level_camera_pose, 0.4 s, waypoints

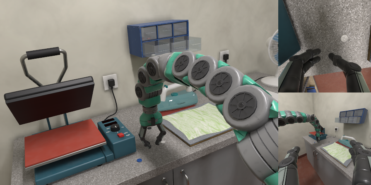R 618 275 771, -97 7 24, 24 -5 97, 126, tips 0 -75 146, 12 74 147, -12 74 147. L 10 536 818, 0 100 0, 98 0 21, 19, tips 0 19 145, 12 -18 146, -12 -18 146. Camera 576, -3 35 94, 100 9 0
R655569443403507524524495597126t500500500i500500500m500500500 L503634455500600500598500521019t500500500i500500500m500500500

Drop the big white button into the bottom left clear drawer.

L512634466500600499599500511020
